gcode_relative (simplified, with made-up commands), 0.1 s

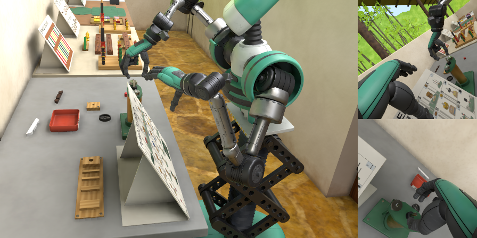R 471 -86 1067, 0 1 -100, 100 10 0, 44, tips 15 17 124, 23 76 125, 6 76 125, -10 40 66, -22 39 59. L 410 206 1118, 31 -52 -80, -41 69 -60, 96, tips 15 12 123, 21 -106 124, 4 -106 125, -13 -107 122, -28 -104 102. Base. Camera 578 1174 1536, -20 -86 -46, -98 19 7

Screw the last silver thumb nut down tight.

T1 G91 G1 X0.2 Y5.9 Z-1.4 A0.1 B-0.2 C9.6 S44.4
